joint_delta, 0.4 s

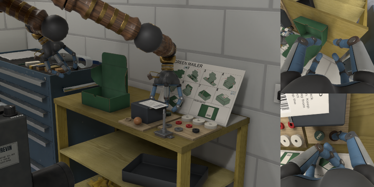R joints 49 62 -94 72 63 -95 -2, 677 -402 30, -25 -15 -96, 83 48 -29, 0, tips 0 33 117, 35 0 179, 0 -3 159, -34 0 179. L joints -69 67 114 134 -26 -107 -106, 543 125 171, 36 -44 -83, -63 54 -56, 60, tips 0 40 179, 40 0 179, 0 -40 179, -40 0 178. Torso joints 497. Base. Camera -747 -1324 573, 77 58 -27, 60 -80 0

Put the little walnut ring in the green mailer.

R525481518539483544557501t500500503i500500500m500494496r500500501 L500500501500501501500500t500500500i500500500m500500500r500500500 B500500500
